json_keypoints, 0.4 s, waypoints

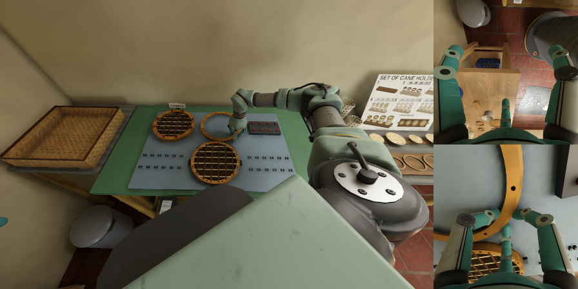R 495 -401 27, 0 0 -100, -97 -23 0, 24, tips 0 -20 147, 17 11 146, -17 11 146. L 359 402 317, 0 0 -100, 0 -100 0, 142, tips 0 82 147, 71 -41 147, -71 -41 147. Base. Head -30 53. Camera 89 -37 645, 52 -31 -80, -51 -86 0
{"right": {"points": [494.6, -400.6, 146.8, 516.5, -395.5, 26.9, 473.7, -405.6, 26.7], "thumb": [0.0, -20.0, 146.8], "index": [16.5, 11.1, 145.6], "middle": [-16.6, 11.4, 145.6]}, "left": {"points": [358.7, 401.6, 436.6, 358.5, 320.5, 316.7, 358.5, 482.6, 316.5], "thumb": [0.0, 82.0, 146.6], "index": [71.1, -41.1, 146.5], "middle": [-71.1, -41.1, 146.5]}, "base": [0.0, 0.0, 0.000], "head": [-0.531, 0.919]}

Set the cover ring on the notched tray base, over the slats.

{"right": {"points": [495.0, -400.7, 153.8, 504.3, -398.5, 33.8, 484.9, -403.1, 33.8], "thumb": [0.0, 2.0, 135.3], "index": [0.6, -4.5, 135.7], "middle": [-0.9, -4.5, 135.5]}, "left": {"points": [358.4, 401.6, 436.7, 358.3, 320.5, 316.7, 358.3, 482.6, 316.6]}, "base": [0.1, 0.0, 0.000]}
